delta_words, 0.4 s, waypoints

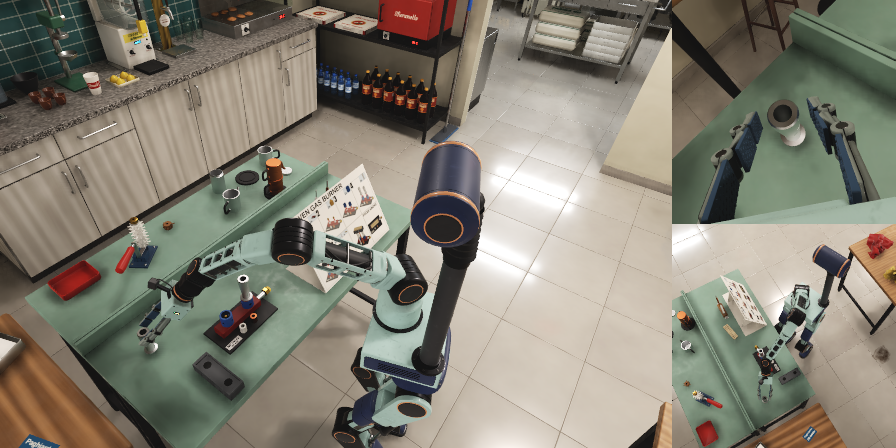R -554 1098 750, -68 70 -21, -30 -1 95, 58. Base. Camera 1199, 1 66 75, 100 -1 0

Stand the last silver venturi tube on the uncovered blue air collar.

R left 3 down 6 near 1 tipaway 0 B500500500
